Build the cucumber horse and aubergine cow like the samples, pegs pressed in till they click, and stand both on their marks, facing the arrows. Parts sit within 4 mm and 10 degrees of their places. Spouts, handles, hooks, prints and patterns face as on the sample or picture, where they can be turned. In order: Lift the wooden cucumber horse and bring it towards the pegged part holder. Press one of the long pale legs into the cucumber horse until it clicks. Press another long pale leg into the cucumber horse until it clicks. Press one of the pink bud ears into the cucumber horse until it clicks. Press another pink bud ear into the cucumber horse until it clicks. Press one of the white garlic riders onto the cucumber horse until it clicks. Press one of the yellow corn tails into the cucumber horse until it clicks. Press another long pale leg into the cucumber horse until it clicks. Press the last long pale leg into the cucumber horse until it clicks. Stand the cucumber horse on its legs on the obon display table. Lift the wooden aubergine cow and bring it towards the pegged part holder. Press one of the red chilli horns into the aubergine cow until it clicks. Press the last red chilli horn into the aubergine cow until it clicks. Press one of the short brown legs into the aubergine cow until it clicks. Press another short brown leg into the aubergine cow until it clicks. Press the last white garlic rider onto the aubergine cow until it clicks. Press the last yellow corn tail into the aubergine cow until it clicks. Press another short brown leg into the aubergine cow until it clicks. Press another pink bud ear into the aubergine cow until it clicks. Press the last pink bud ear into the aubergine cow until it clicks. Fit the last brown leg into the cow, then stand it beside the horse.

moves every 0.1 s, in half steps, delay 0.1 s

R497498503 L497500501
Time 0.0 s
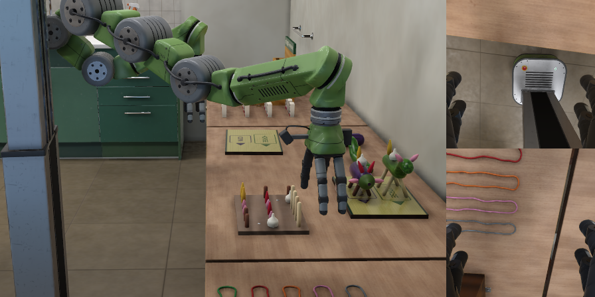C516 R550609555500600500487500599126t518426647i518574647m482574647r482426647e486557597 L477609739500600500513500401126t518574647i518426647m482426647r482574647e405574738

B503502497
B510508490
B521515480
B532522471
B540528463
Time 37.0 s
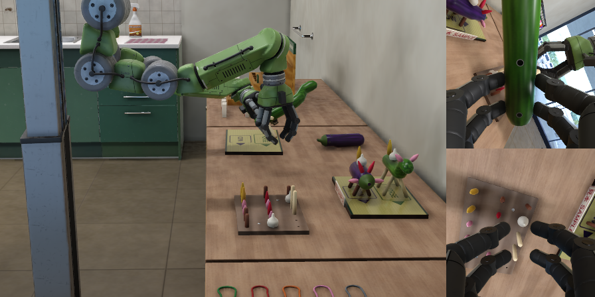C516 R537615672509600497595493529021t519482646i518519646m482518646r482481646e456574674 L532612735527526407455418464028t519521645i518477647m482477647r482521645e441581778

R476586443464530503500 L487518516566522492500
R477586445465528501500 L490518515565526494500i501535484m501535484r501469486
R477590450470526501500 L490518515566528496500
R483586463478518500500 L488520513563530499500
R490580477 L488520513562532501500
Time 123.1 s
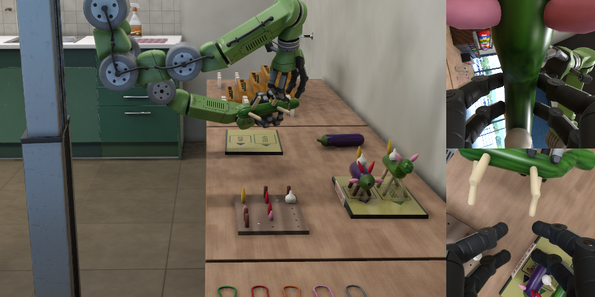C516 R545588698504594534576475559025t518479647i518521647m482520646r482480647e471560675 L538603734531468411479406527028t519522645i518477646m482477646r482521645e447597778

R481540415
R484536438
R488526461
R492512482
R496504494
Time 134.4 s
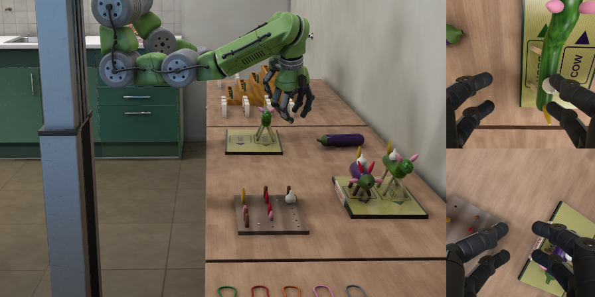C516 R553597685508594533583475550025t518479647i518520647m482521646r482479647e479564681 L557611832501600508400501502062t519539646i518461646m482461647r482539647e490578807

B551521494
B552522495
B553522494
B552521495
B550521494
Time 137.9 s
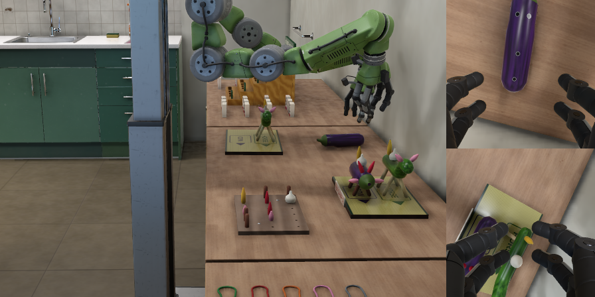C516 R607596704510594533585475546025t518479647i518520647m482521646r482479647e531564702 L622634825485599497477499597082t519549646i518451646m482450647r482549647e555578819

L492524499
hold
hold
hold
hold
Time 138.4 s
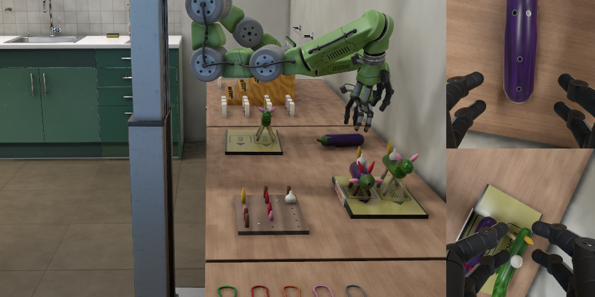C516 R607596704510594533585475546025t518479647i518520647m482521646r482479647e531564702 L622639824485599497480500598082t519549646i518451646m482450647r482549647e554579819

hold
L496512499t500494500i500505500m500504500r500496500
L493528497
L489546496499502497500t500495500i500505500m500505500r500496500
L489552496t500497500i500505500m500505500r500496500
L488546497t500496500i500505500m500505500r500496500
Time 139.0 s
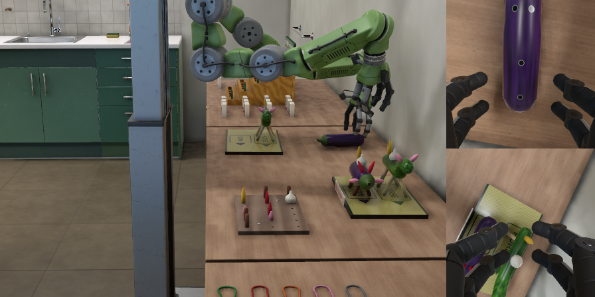C516 R607596704510594533585475546025t518479647i518520647m482521646r482479647e531564702 L620648824485599496480501598070t519543646i518456646m482456647r482545647e553581818

L492530499t500496500i500505500m500505500r500495500
L494516500t500495500i500505500m500505500r500495500
Lt500495500i500505500m500505500r500495500
Lt500495500i500505500m500505500r500495500
Lt500495500i500505500m500505500r500495500
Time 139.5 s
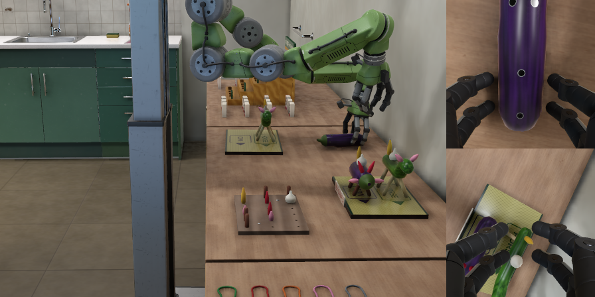C516 R607596704510594533585475546025t518479647i518520647m482521646r482479647e531564702 L620652823486599496481501598056t519535646i518464646m482463647r482538647e552582818

Lt500495500i500505500m500505500r500495500
Lt500495500i500505500m500505500r500495500
Lt500495500i500505500m500505500r500495500
Lt500501500i500501500m500505500r500494500
Lm500501500r500494500
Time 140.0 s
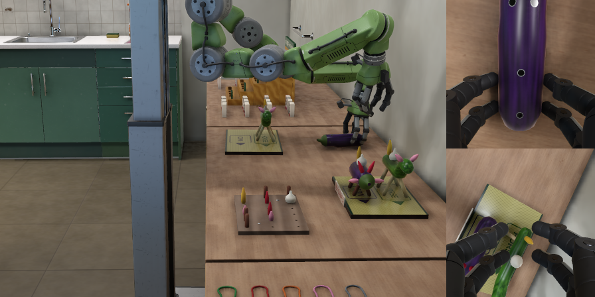C516 R607596704510594533585475546025t518479647i518520647m482521646r482479647e531564702 L620652823486599496481501598047t519531647i518468647m482468647r482531647e552582818

Lt500494498i500508498m500508498r500493498
Lt500484496i500521494m500521494r500479493
Lt500476492i500533488m500534487r500467487
Lt500475492i500535487m500536486r500465486
hold
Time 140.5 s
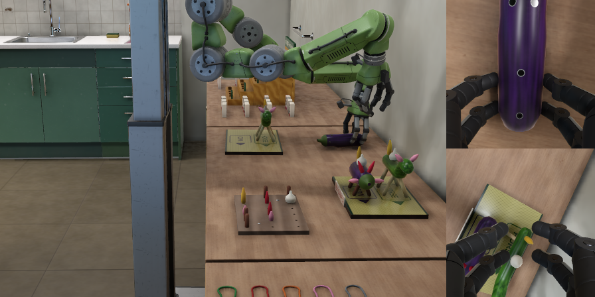C516 R607596704509594533585475546025t518479647i518520647m482521646r482479647e531564702 L620652823486599496480501598043t519529646i518470646m482470646r482529646e552582818

hold
hold
L496496499
hold
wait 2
L496482500
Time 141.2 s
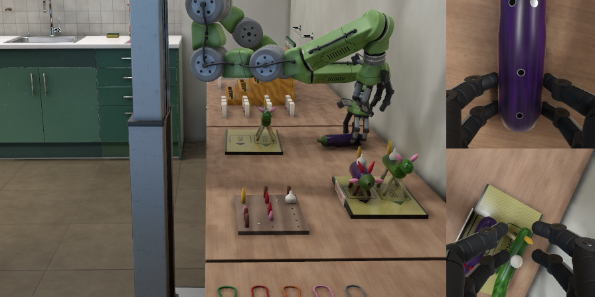C516 R607596704509594533585475546025t518479647i518520647m482521646r482479647e531564702 L620652823486599496480501598043t519529646i518470646m482470646r482529646e552582818

L496462500
L498438499
L498416499
L498400499
L497392501
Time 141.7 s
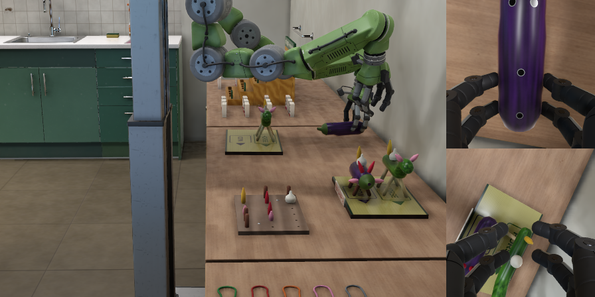C516 R607596704509594533585475546025t518479647i518520647m482521646r482479647e531564702 L620635823487599496480501598043t519529646i518470646m482470646r482529646e551581818

L497392501
L498392499
L498396499
L494402498
L494422500
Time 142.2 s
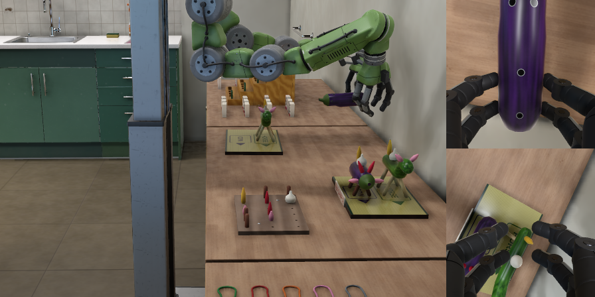C516 R607596704509594533585475546025t518479647i518520647m482521646r482479647e531564702 L620609823486599496480501598043t519529646i518470646m482470646r482529646e553564818

L496446500
Re504502500 L497472501e504464501
L500488500e506482500
Le506496500
hold
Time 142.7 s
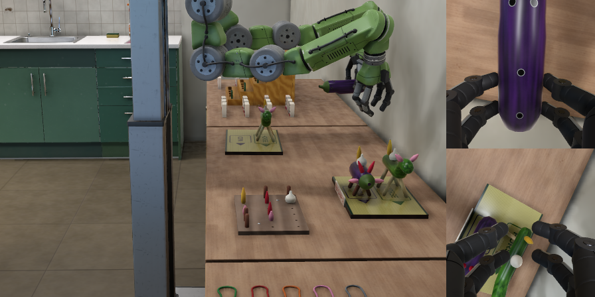C516 R607596704509594533585475547025t518479647i518520647m482521646r482479647e531564702 L619602823486599496480501598043t519529646i518470646m482470646r482529646e553557818

hold
B495498501
B485494501
B474489502
B464485503
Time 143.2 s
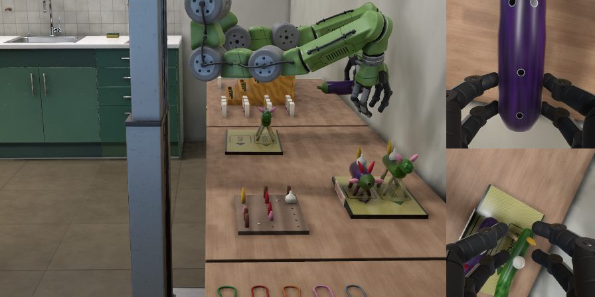C516 R603597703509594532585476547025t518479647i518520647m482521646r482479647e525564700 L615603822485599496480501598043t519529646i518470646m482470646r482529646e547557816

B455481505
B448478505
B443476506
B440475506
B438474506
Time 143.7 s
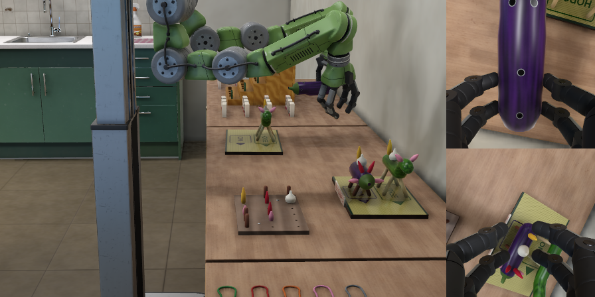C516 R575596694509594533584475548025t518479647i518520647m482521646r482479647e499564690 L584602813486599496478501598043t519529646i518470646m482470646r482529646e518557807

B438473506
B439474506
B443476506
B449479505
L499500502 B457482504
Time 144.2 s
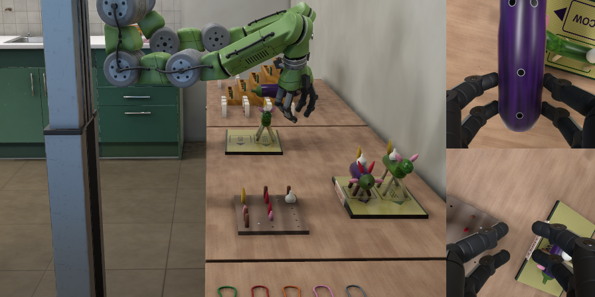C516 R545596683508594533583475550025t518479647i518520647m482521646r482479647e470564678 L552601802486599496476501597043t519529646i518470646m482470646r482529646e487557795

B465485503
B475489503
B486494502
hold
hold
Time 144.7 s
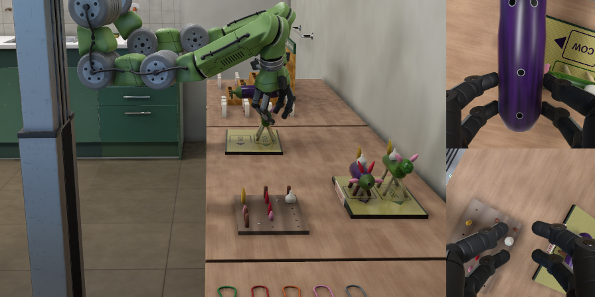C516 R534596679508594533582475551025t518479647i518520647m482521646r482479647e459564673 L540602798486599496475501597043t519529646i518470646m482470646r482529646e475557790

hold
hold
hold
hold
hold
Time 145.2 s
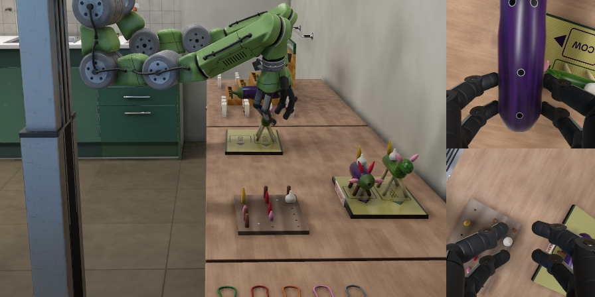C516 R535596679508594533582475551025t518479647i518520647m482521646r482479647e459564674 L541602799486599495475501597043t519529646i518470646m482470646r482529646e475557791

hold
hold
hold
R495512496497502501500 L493512491500496500500
R492526488495504502500 L486526477503490499500e487518488
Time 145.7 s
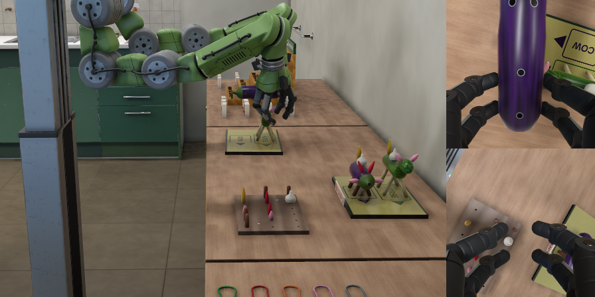C516 R535597679508594532583476551025t518479647i518520647m482521646r482479647e459565674 L541603798486599495474501597043t519529646i518470646m482470646r482529646e474558790

R489548478485508505500 L479548461505472498500e473528481
R490564472477514508500 L475566449506454496500e463534474
R489578470470520510500e500522506 L474580442507442494500e457546474
R489582468468522509500e491538516 L476584441507438494500e476526484
R489580470467520506500 L476586443505436493500
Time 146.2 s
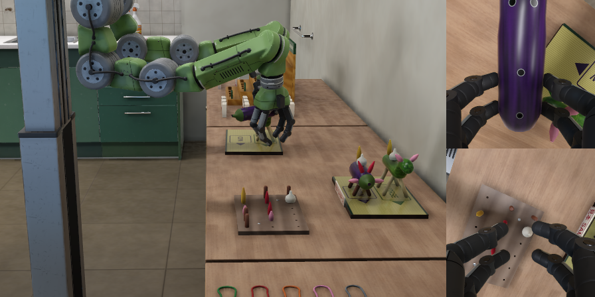C516 R533615671504599512590492542025t518479647i518520647m482521646r482479647e457572676 L536621785491600497438497578043t519529646i518470646m482470646r482529646e464566784

R490574472472518506500 L475590445505436493500
R491556479481512503500 L475590449505440493500
R493536486489506500500 L479586457503446493500
R494518493 L486572471500464494500
L491554485499484497500
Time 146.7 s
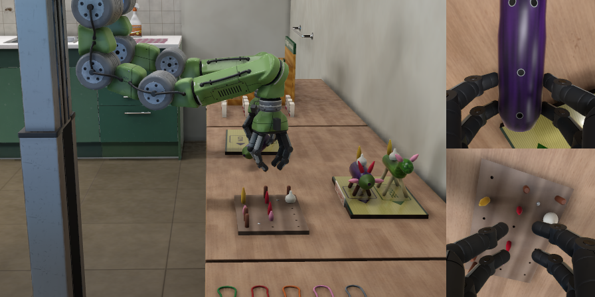C516 R531628666501600497594500534025t518479647i518520647m482521646r482479647e455579678 L531644773499600498408499539043t519529646i518470646m482470646r482529646e455577779

L498534495
R499498502 L498522499
L497510501
Lt499475491i500535486m500535487r500466487
hold
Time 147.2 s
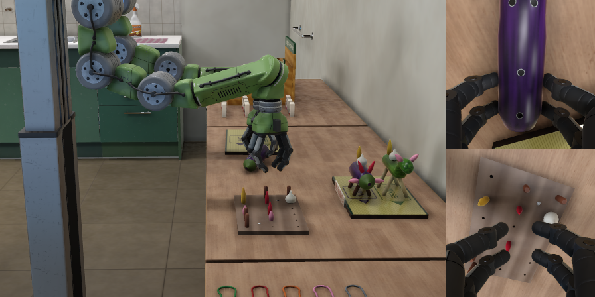C516 R531628666501600497594500534025t518479647i518520647m482521646r482479647e455579678 L531650773499600498407500537043t519529646i518470646m482470646r482529646e455579779

hold
hold
R498512499
R499530497
R499554493
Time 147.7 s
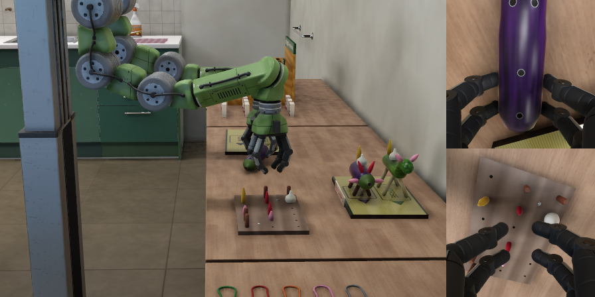C516 R531632665501600497594500534025t518479647i518520647m482521646r482479647e455580678 L531650773499600498407500537043t518529646i518470646m482470646r482529646e455579779

R499570491500502500500
R499574493
R497568497
R496552500
R496534500
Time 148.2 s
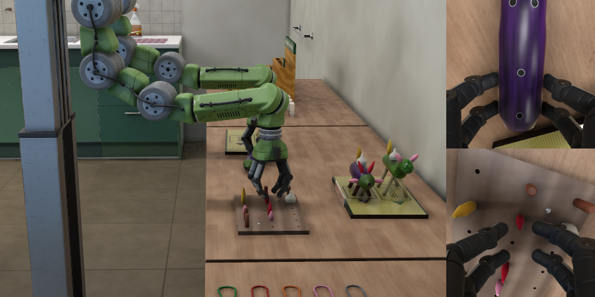C516 R531649664500600497594501533025t518479647i518520647m482521646r482479647e454587677 L531650773499600498407500537043t518529646i518470646m482470646r482529646e455579779

R497514501
hold
hold
hold
R499500502t501505500i500495500m500495500r500505500
hold
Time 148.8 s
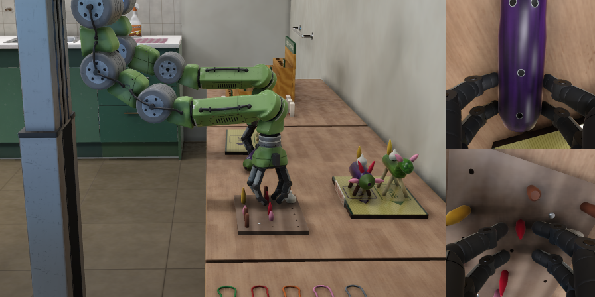C516 R531651664501600497594500533023t518481647i518520647m482520646r482480647e454588677 L531650773499600498407500537043t518529646i518470646m482470646r482529646e455579779

Rt500505500i500495500m500495500r500505500
R498500499t500505500i500495500m500495500r500506500
Rt500505500i500495500m500495500r500505500
Rt500505500i500495500m500495500r500506500
Ri500498500m500495500r500506500
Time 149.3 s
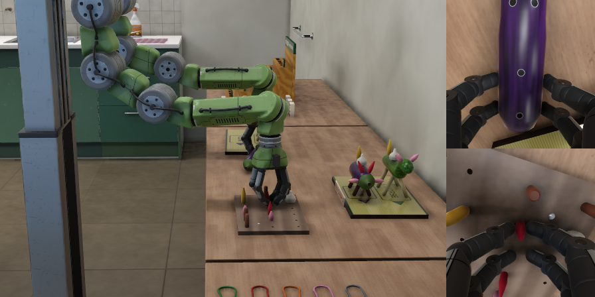C516 R531652664501600497594500533009t519488647i518513647m482512647r482488647e454588677 L531650773499600498407500537043t518529646i518470646m482470646r482529646e455579779

Rt500500499i500500499m500495500r500506500
Rt500500499i500500499m500495500r500506500
R497496501m500495500
R497488501t500505498i500493498m500496498r500505497
R497476501t500508497i500489496m500492495r500509495 Lt500475491r499467488
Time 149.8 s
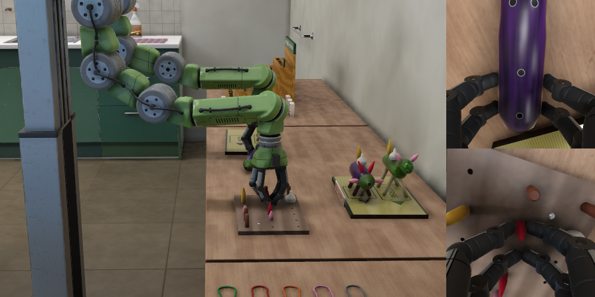C516 R531651664501600497594500533009t519488646i518513647m482507647r482494647e454587677 L531650773499600498407500537043t518529646i518470646m482470646r482529646e455579779

R499460504t500506498i500491497m500494496r500507496
R498448510502496501500t500506498
R501440539505488504500
R503438572508480507500t500507498i500491497m500493497r500507497
R506444597511472511500t500508497i500489496m500491496r500509496e531456525 Le502520501
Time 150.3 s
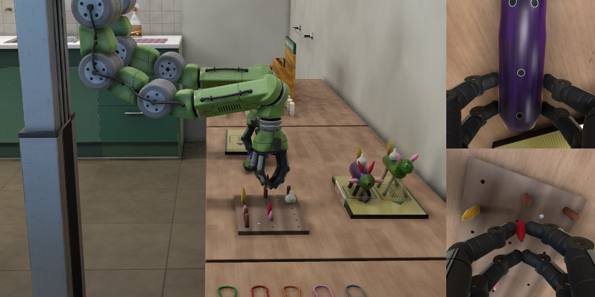C516 R532638672499600500591501541007t519489646i518512646m482507646r482495646e456583679 L531650772499600498407500537043t518529646i518470646m482470646r482529646e455579779

R506456608514464512500t500509497i500487495m500489496r500510495e536456528
R505468610516462513500t500509496i500485494m500488495r500512494
R505476612517462511500t500511495i500484493m500486493r500514493
R503482611518462509500i500483493
R502484613520462508500m500486493
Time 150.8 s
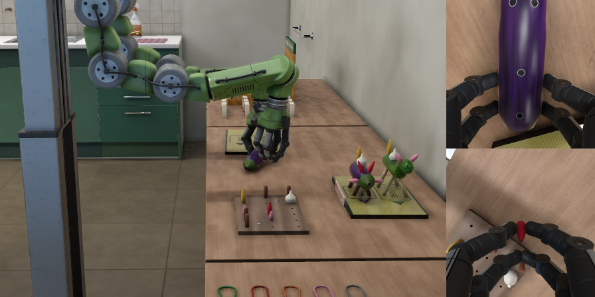C516 R533630701487599510572502569006t519490646i518512646m482506646r482495646e465574687 L531650773499600498407500537043t518529646i518470646m482470646r482529646e454581779

R502490613520464508500i500483492r500514492
R504496614521464506500
R503502616524464505500
R500510612525466503500
R497526604521472502500
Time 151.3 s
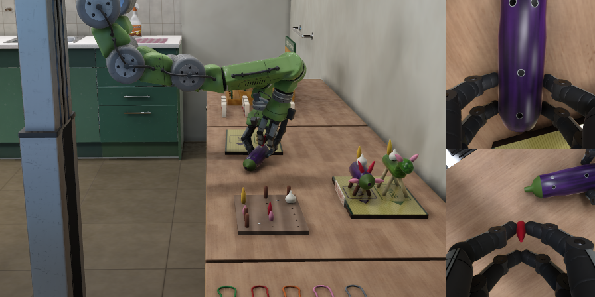C516 R534630732475594522546491588006t519490647i518512646m482506646r482495645e475569698 L531650773499600498407500537043t518529646i518470646m482470646r482529646e454581779

R494538590515480500500
R489542560509490499500
R486540529
R491526507
hold
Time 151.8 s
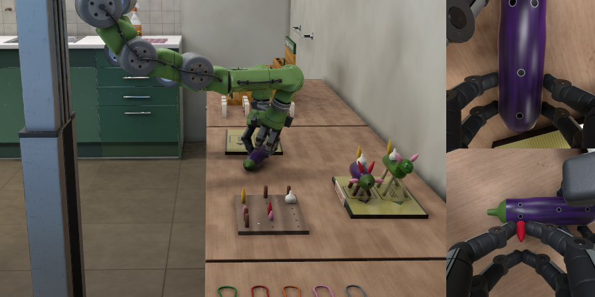C516 R532639747471592526537486592006t519490647i518512646m482506646r482495645e477570704 L531650773499600498407500537043t518529646i518470646m482470646r482529646e454581779

hold
hold
hold
hold
R493510501501500498500
R488518504500500496500
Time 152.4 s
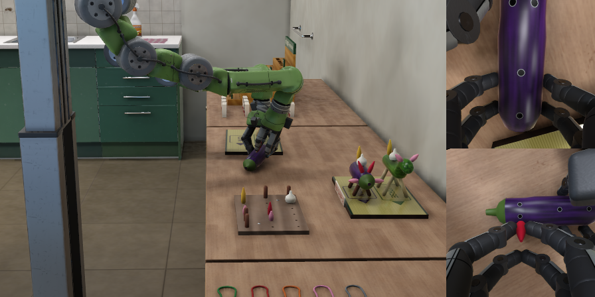C516 R532640747472592527538485591006t519490647i518512646m482506646r482495645e477571704 L531650773499600498407500537043t518529646i518470646m482470646r482529646e454581779

R485520505 Li499535486m499535487r499467488
R490514504 Li499535486m499535487r499467488
R493510501 Li499535486m499535487r499467488
R495508502 Li499535486m499535487r499467488
R495510502 Li499535486m499535487r499467488
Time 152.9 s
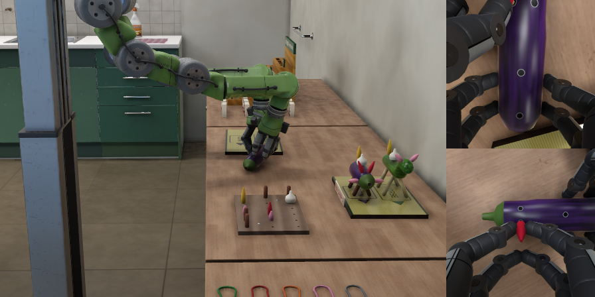C516 R530644748473593526537485591006t519490647i518512646m482506646r482495645e475574705 L531650773499600498407500537043t518529646i518470646m482470646r482529646e454581779

R493510501 Li499535486m499535487r499467488
Li499535486m499535487r499467488
Li499535486m499535487r499467488
Li499535486m499535487r499467488
Li499535486m499535487r498467488
Rt500509496i500488495m500489495r500511495 Li499535486m498535487r498467488
R496502499t500503499i500496499m500496499r500504499 Li498535486m498535487r498467488
Rt500499500i500501500m500501500r500499500 Lt501475491i498535486m498535487r498467489
Rt500499500i500501500m500501500 Li498535486m498535487r498467489
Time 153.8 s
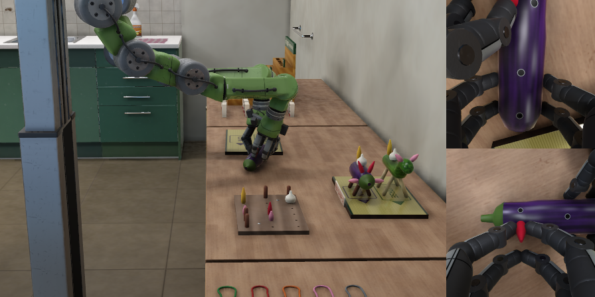C516 R530646748473593526537485591008t519489647i518513646m482507646r482494646e475574705 L531650773499600498407500537043t519529646i518470646m482470646r482529646e454581779

Rt500498500i500502500m500502500r500499500 Lt500475491i498535486m498535487r498467488
R496502499t500498500i500502500m500502500r500498500 Li498535486m498534487r498467488
Rt500495500i500504500m500506500r500494500 Li498535486m498534487r498467488
R499492497t500497500m500506500r500492500 Li498535486m498535487r498467488
R501484496i500502500m500506500 Li498535486m498535487r498467488
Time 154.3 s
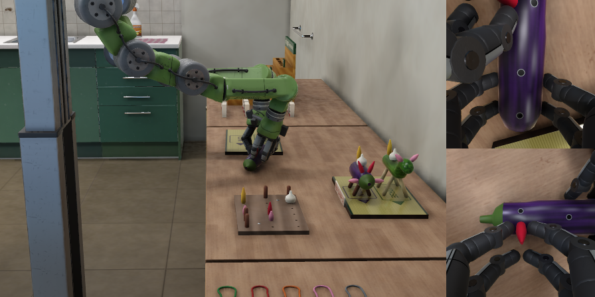C516 R530646748473593526537485591017t519484647i518517646m482512646r482489646e475574705 L531650773499600498407500537043t519529646i518470646m482470646r482529646e454581779

R506472491i500499500r500496500e512480498 Li498535486m498535487r498467488
R509464489499500502500 Li498535486m498534487r498467488e504504500
R512464487i500499500r500499500 Li498535486m498534487r498467488
R506474490 Li498535486m498535487r498467488
R504480495 Li498535486m498535487r498467488
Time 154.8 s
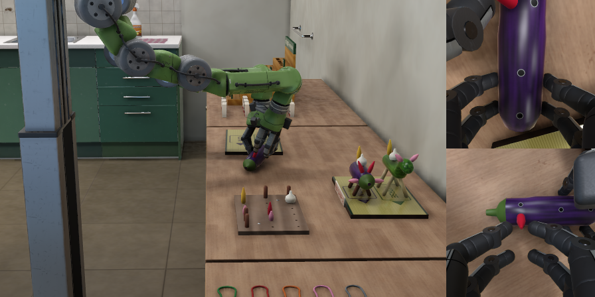C516 R532638746473593526538485591016t519484647i518516646m482516646r482485646e477571704 L531650773499600498407500537043t519529646i518470646m482470646r482529646e454582779

Li498535486m498534487r498467488
Li498535486m498534487r498467488
Li498535486m498534487r498467488
Rt500503500i500498500m500498500r500502500 Li498535486m498534487r498467488
R497500501t500505500i500495500m500496500r500504500 Li498535486m498534487r498467488
R499498504t500505500 Li498535486m498534487r498467488
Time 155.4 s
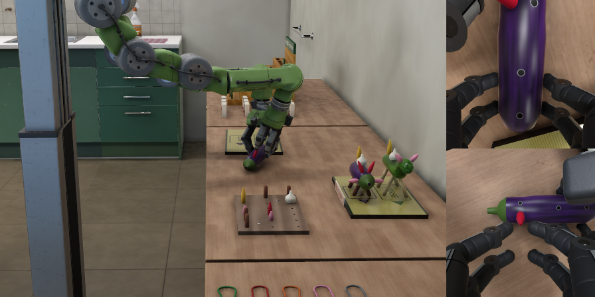C516 R533638746473593526538485592012t519487647i518514647m482514646r482486646e477570704 L531650773499600498407500537043t519529646i518470646m482470646r482529646e454582779

R499498504t500505500i500495500m500496500r500504500 Li498535486m498534487r498467488
R499498504t500505500i500495500m500496500r500504500 Li498535486m498534487r498467488
Rt500505500i500495500m500496500r500504500 Li498535486m498534487r498467488
Rt500504500i500495500m500496500r500504500 Li498535486m498534487r498467488
R498498499t500503500i500495500m500496500r500504500 Li498535486m498534487r498467488
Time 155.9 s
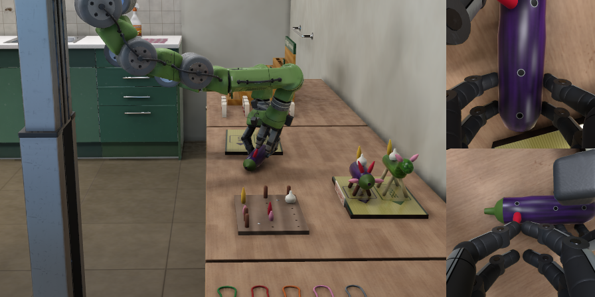C516 R533638747473593526537485592000t519494647i518508647m482509646r482492646e477570705 L531650773499600498407500537043t519529646i518470646m482470646r482529646e454582779

R498500499m500496500r500504500 Li498535486m498534487r498467488
R493510501t500504498i500495498m500497499r500503499 Li498535486m498534487r498467488
R486520503t500506498i500493497m500495498r500505498 Li498535486m498534487r498467488
R481526503t500509496i500487494m500490495r500510495 Li498535486m498534487r498467488
R481532505t500516492i500475486m500478488r500521488 Li498535486m498534487r498467488
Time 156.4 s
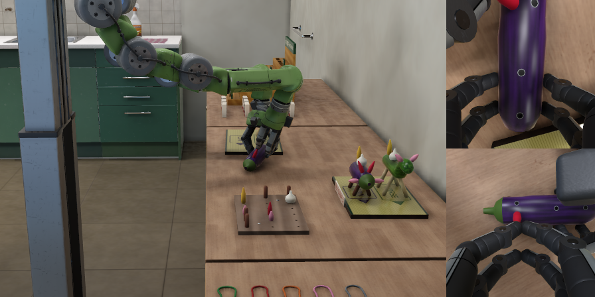C516 R532639747473593526537485591000t519497646i518508648m482506646r482494646e477570705 L531650773499600498407500537043t519529646i518470646m482470646r482529647e454582779

R481532505t500523487i500465477m500469480r500531480 Li498535486m498534487r498467488
R482530508499500502500t500520488m500470480r500530480 Li498535486m498534487r498467488
R484528508 Li498535486m498534487r498467488
Li498535486m498534488r498467488
R484524507i500465477m500471481 Li498535486m498534488r498467488
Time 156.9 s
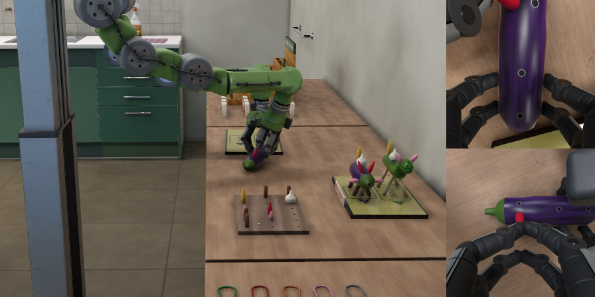C516 R532640747472592527537484592000t519499643i518508647m482505645r482495645e478570705 L531650773499600498407500538043t519529646i518470646m482470646r482529647e454582779

R490510504t499511495i500474485m500480488r500520488 Li498535486m498534487r498467488
R495494496t499495501i500494495m500498497r500501497e496496499 Li498535486m498534487r498467488e504500500
R502472473497502497500t500484503i500509499m500512501r500488501 Li498535486m498534488r498467488
R509454445496502494500t500484502i500512500m500513502r500486502 Li498535485m498534487r498467488
R508458417494502489500 Li498535486m498534487r498467488
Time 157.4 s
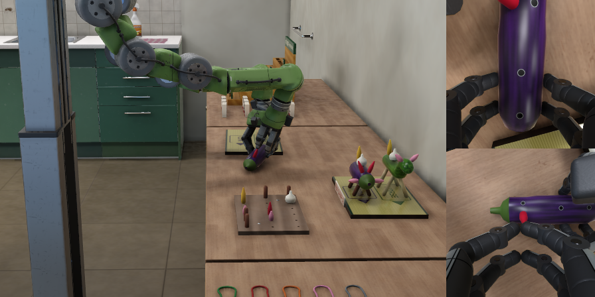C516 R533635742474593525537486592012t518485646i518513646m482513646r482487646e476570702 L531650773499600498407500537043t519529646i518470646m482470646r482529646e454582779

R503474398491502485500m500506501r500494501 Li498535486m498534487r498467488
R497486389488502482500t500499500 Li498535485m498534487r498467488
R498492392485502479500 Li498535485m498534487r498467488
R498498393483502478500 Li498535485m498534487r498467488
R497500391483500478500 Li498535486m498534488r498467488
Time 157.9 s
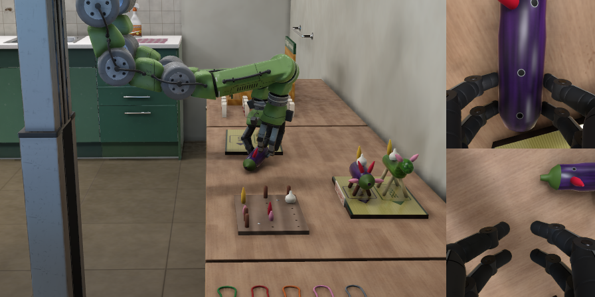C516 R534631714491598516537489592022t518481647i518519647m482519647r482481647e464576691 L531650773499600498407500537043t519529646i518470646m482470646r482529646e454582779

R497502391484500481500 Li498535486m498534488r498467488
R495502390485502479500 Li498535486m498534487r498467488
R494504392483502478500 Li498535485m498534487r498467488
R494506392483502478500 Li498535485m498534487r498467488
R496510393483502478500 Li498535486m498534488r498467488
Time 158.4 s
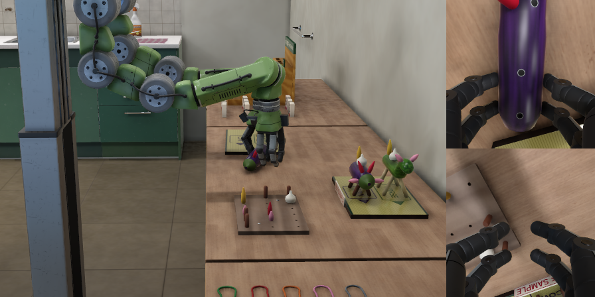C516 R534632685511599502537494593022t518481647i518519647m482519647r482481647e451583683 L531650773499600498407500537043t519529646i518470646m482470646r482529646e454582779

R495512395485502479500 Li498535486m498534488r498467488
R495514395485504479500 Li498535485m498534487r498467488
R495516395485504479500 Li498535485m498534487r498467488
R494522396486502481500 Li498535486m498534488r498467488
R494530403489500485500 Li498535486m498534488r498467488
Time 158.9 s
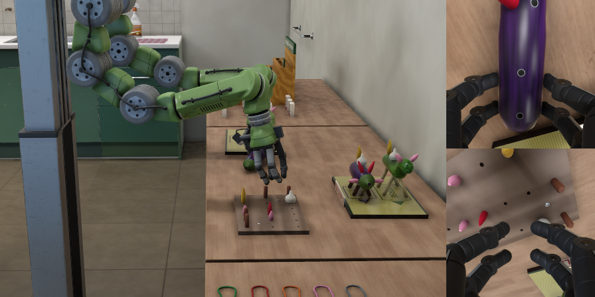C516 R534636656529595490538498593022t518481647i518519647m482519647r482481647e441590678 L531650773499600498407500537043t519529646i518470646m482470646r482529646e454582779

R494546429491500490500 Li498535485m498534487r498467488
R498558458 Li498535485m498534487r498467488
R499554482 Li498535486m498534488r498467488
R499540497 Li498535486m498534488r498467488
R497520501 Li498535485m498534487r498467488
